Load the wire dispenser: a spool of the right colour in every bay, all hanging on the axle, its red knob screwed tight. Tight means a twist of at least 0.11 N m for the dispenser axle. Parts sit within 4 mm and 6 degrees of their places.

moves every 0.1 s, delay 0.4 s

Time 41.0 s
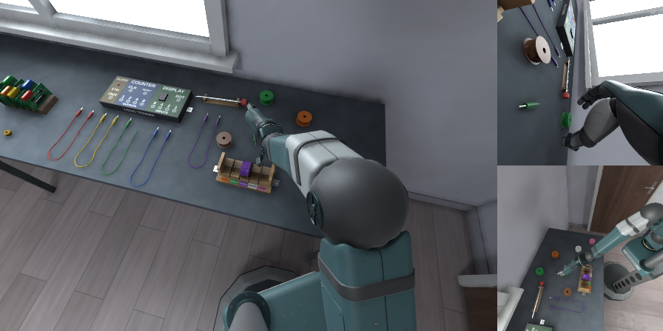C563 R512662382535569563425481563067t515506624i521588626m504588625e529568273 E572563

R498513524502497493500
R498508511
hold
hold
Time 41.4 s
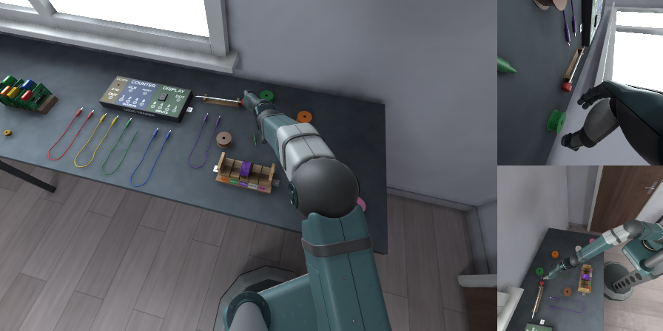C563 R511667405543556571416497553067t515506624i521588626m504588625e528590282 E572563

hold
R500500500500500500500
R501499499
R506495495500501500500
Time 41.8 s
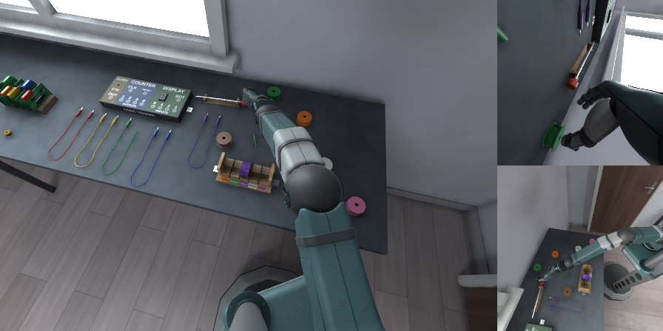C563 R511670410544554572414500552067t515506624i521588626m504588625e528595283 E572563

R514491490500502500500
R527491481499504501500
R538493472499505501500
R546496466498506501500
R550499464498507501500
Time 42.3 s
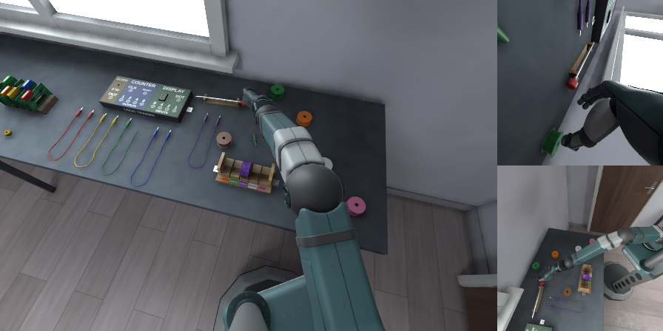C563 R513669409544554572415500552067t515506624i521588626m504588625e529591283 E572563

R549502466498508501500
R545504469498507501500
R535506477499505500500
R523507485499504500500
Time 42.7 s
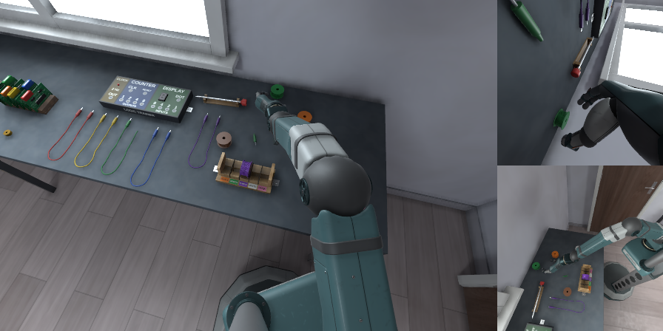C563 R528667397549555568419500559067t515506624i521588626m504588625e536577278 E572563

R512506493
hold
hold
hold
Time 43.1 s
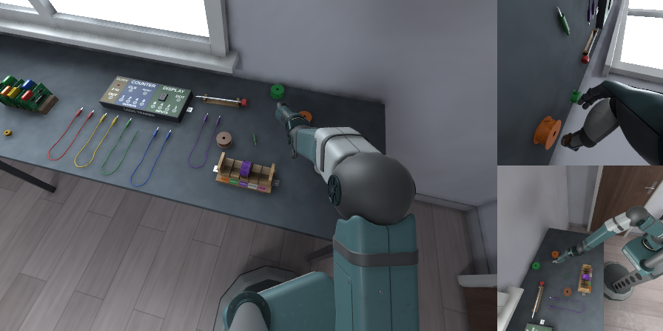C563 R544668386554557563424500565067t515506624i521588626m504588625e541571276 E572563

hold
hold
R504505503
R507512507500501500500
R510518511500502500500
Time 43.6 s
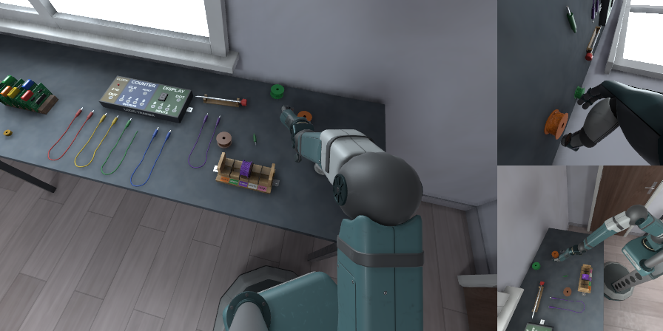C563 R546670385554557561425500566067t515506624i521588626m504588625e542571276 E572563

R511519512
R510517510500502500500
R508514508
R505508505
hold
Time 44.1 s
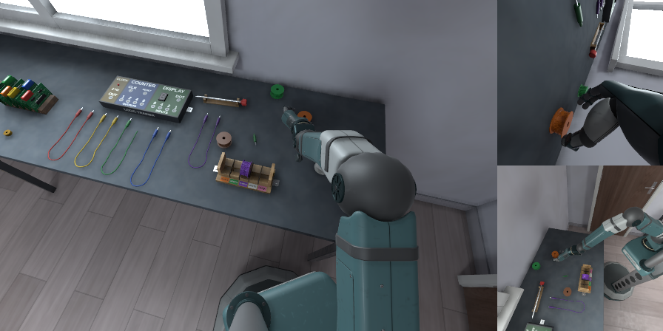C563 R549675388555557560426500567067t515506624i521588626m504588625e543578279 E572563

hold
Rt500507500i500496500m500494500
Rt500513500i500489500m500488500
Rm500488500
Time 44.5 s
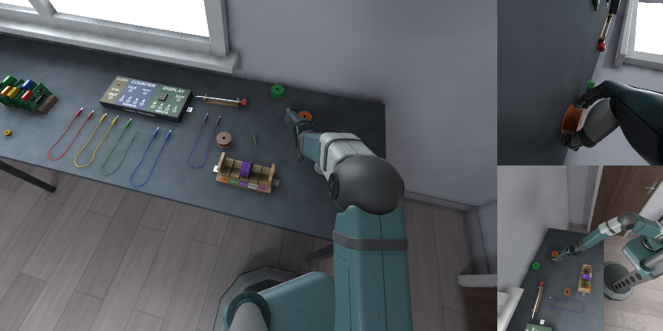C563 R552680391556557560427500568067t515506624i521588626m504588625e544582281 E572563

Rt500511500i500489500m500488500
Rt500499500i500499500m500499500
Rt501502499i500499499m500500499
Rt501507499i500498499m500499499
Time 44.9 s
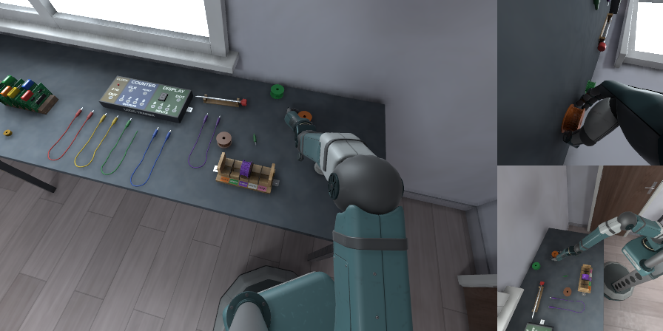C563 R552680391556557560427500568049t515516624i521580626m505579626e544582281 E572563

Rt501513498i500492499m500494499
Rt501511499
Ri500492499m500494499
Rt500511499
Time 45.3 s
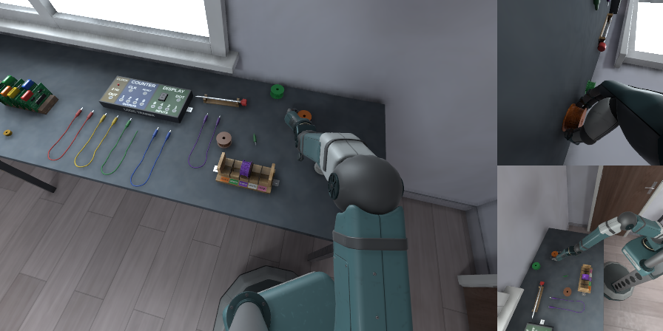C563 R552680391556557560427500568044t515518624i521576625m505577625e544582281 E572563

hold
Rt501512498
R500498499
R500491499
R499482499501500501500
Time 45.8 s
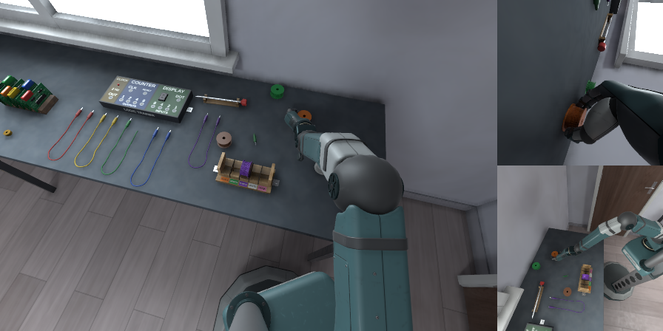C563 R552679391556557560427500568042t515519624i521575625m505576626e544582281 E572563

R496481498501502504500
R493484495500504509500
R487487490500507516500
R482487485500510523500
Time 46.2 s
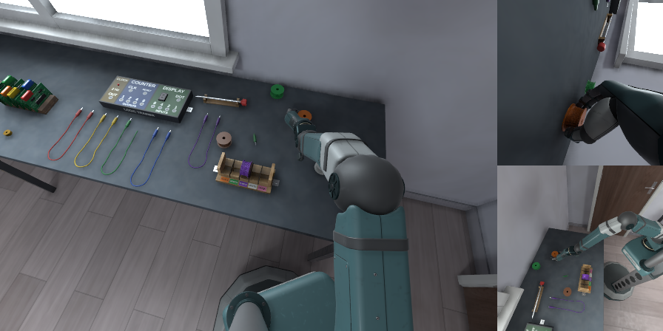C563 R552677391556557560427500568042t515519624i521575625m505576626e544579280 E572563

R478487481500512527500
R475487479500512529500
R473488478499512530500
R472489477499512530500
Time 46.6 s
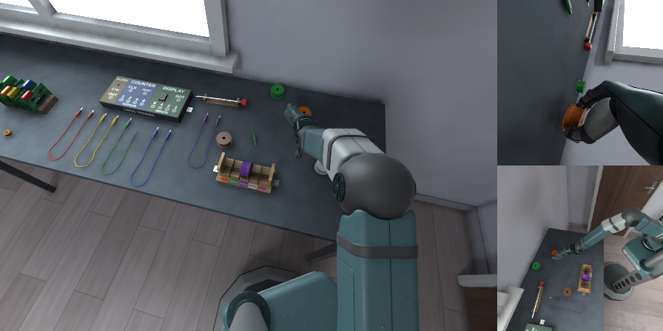C563 R548671388550566556433488573042t515519624i521575625m505576626e543573277 E572563

R471490475499512530500
R469490474498512531500
R466489472497511531500
R462489469497510531500
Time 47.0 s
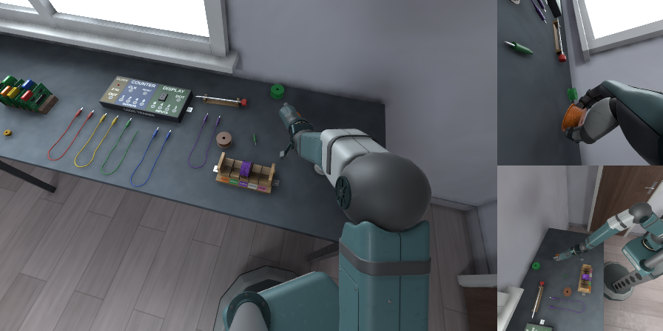C563 R537667379528583548457466583042t515519624i521575625m505576626e540564271 E572563

R458489465497509531500
R454489462496508530500
R450490460495505528500
R448490459495503525500
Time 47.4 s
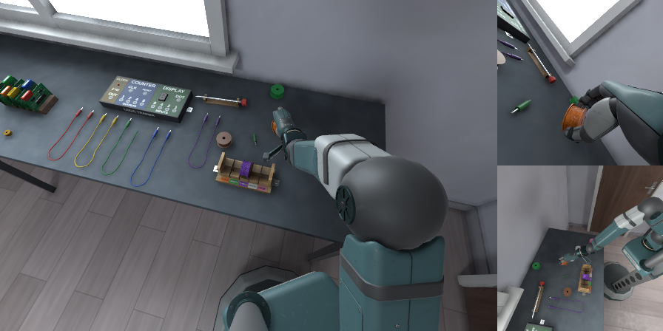C563 R524664369501590544484457589042t515519624i521575625m505576626e537559267 E572563

R448492459495500520500
R451494462495497515500
R461497471497496509500t500511498
R473500480498497505500
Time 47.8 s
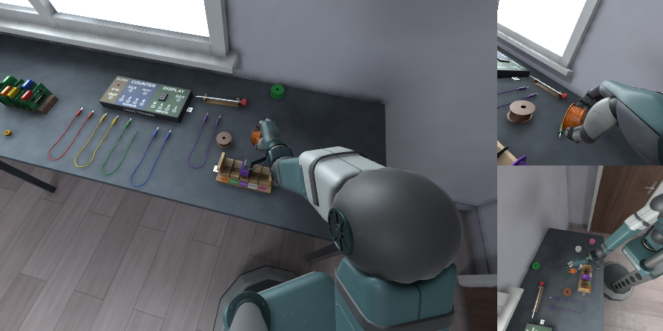C563 R505659353468586541512461591042t515519624i521575625m505576626e531552260 E572563

R485501490499498502500
hold
hold
hold
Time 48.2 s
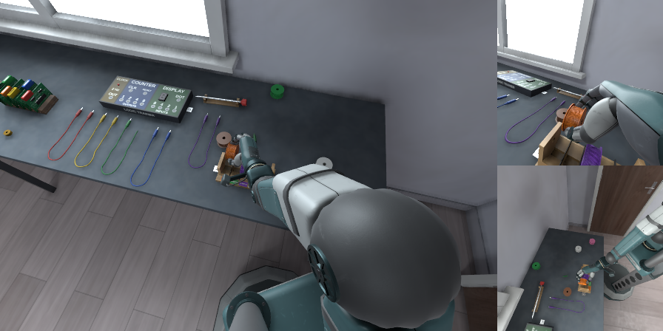C563 R485656337448579534518471594042t515519624i521575625m505576626e524548253 E572563

hold
hold
R501507500500500501500
R501514500
R501520500
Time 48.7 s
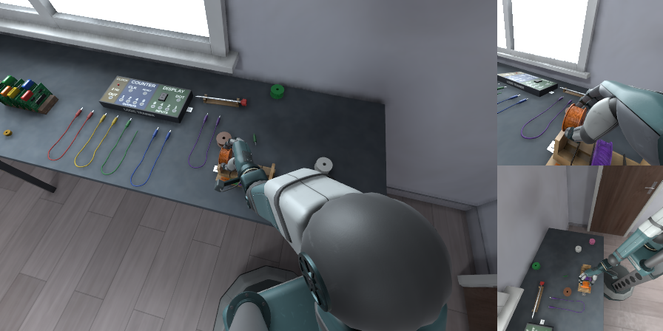C563 R483657336447578533517472594042t515519624i521575625m505576626e524548253 E572563

R501521500
R501520500500500500500
R501516500
R500513500
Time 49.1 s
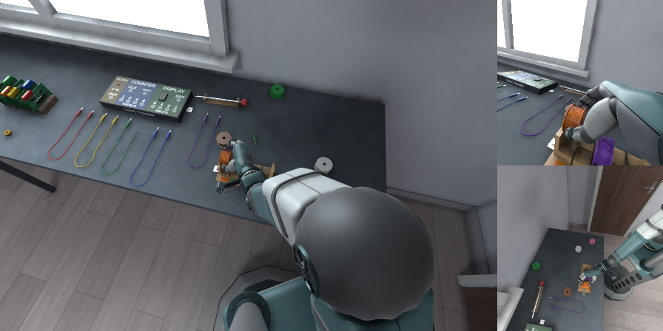C563 R483661336447578533517472594042t515519624i521575625m505576626e522551256 E572563

R500511499t500509498i500495499m500496499
Rt500503500i500498500m500499500
R500502500t500499500i500501500m500501500
Rt500497500i500504500m500503500
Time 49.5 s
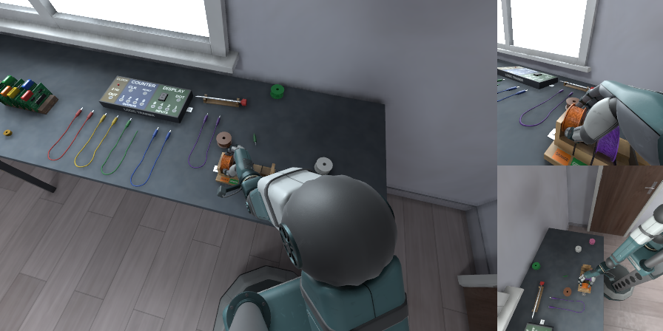C563 R483669336447578533517472594042t515519624i521575625m505576626e521556261 E572563

Rt500495500i500506500m500505500
Rt500491500i500510500m500509500
Rt501490500i500506500m500506500
Rt501495500
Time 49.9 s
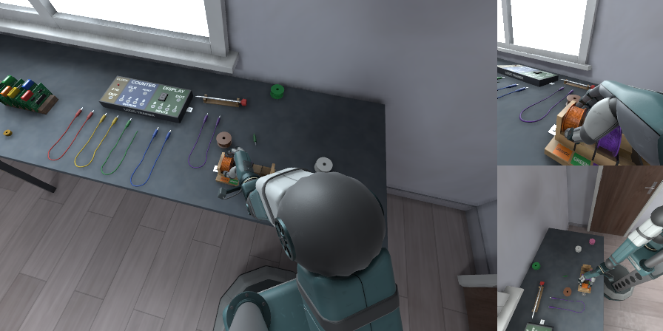C563 R483670336447578533517472594045t515517624i521576625m505577626e520557262 E572563

Rt500499500
hold
Rt500501500
Rt500501500
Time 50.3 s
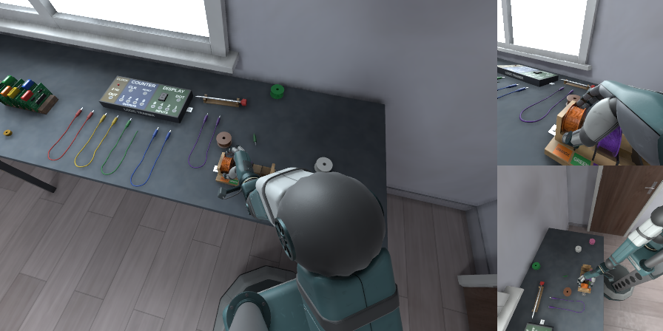C563 R483670336447578533517472594061t515508624i521584625m505584626e520557262 E572563

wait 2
R501488500
R501475500
R500461499
R500457499
R500465500
R500480500
hold
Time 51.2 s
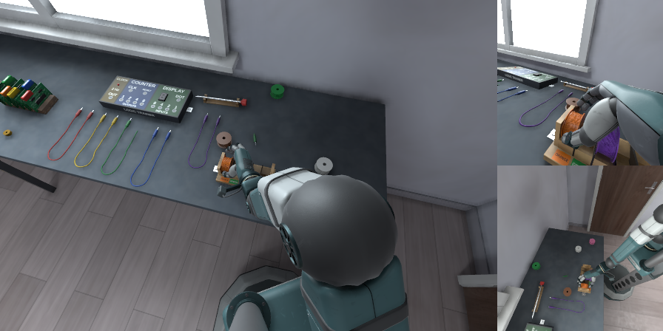C563 R483664336447578533517472594061t515509624i521584625m505584626e522551256 E572563

hold
R500500499
hold
B500500499
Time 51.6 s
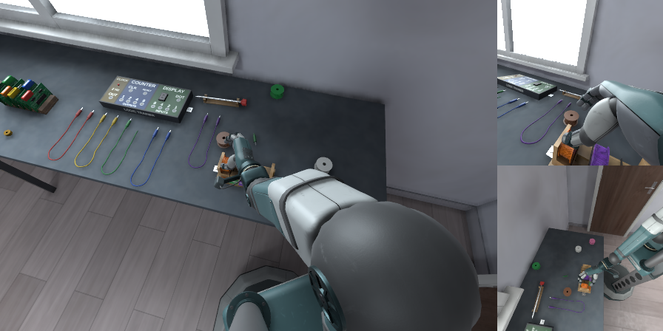C563 R483652336447578533517472594061t515509624i521584625m505584626e525545250 E572563

B498500495
B495500488
B492500480
R500500500 B488500471
B485501462
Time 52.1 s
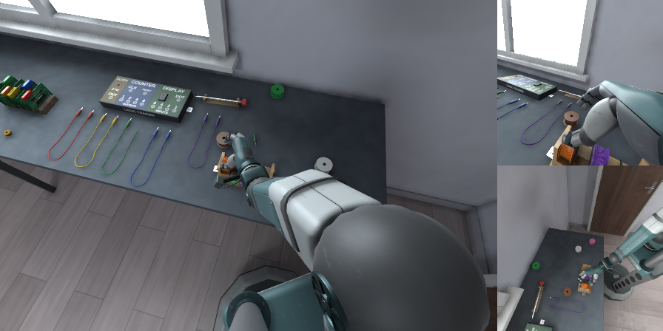C563 R483652336447578533517472594061t515509624i521584625m505584626e525545249 E572563

R501499500 B481501454
R501499500 B479501448
B476501442
B474502435
